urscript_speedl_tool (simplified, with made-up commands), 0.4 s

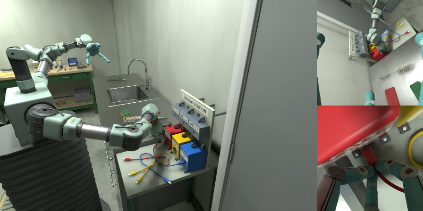R 5 680 931, 28 95 12, -59 27 -77, 0, tips 0 -1 139, 12 11 146, -3 6 147. L -405 188 1200, 57 37 -73, -80 43 -40, 142, tips 0 82 147, 71 -41 147, -71 -41 147. Base. Camera 1580, -1 42 91, 100 2 0

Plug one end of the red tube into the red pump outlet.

right: speedl(in_tool([0.008, -0.010, 0.011, 0.00, 0.02, 0.00]), a=5)
right: rq_move(255)
right: set_thumb([0.000, -0.031, 0.022])
right: set_index([0.039, 0.021, 0.039])
right: set_middle([-0.038, 0.022, 0.047])
left: speedl(in_tool([0.000, -0.001, 0.001, 0.00, 0.00, 0.00]), a=5)
left: rq_move(0)
left: set_thumb([0.000, 0.000, 0.000])
left: set_index([0.000, 0.000, 0.000])
left: set_middle([0.000, 0.000, 0.000])
set_base([0.000, 0.000, 0.000])
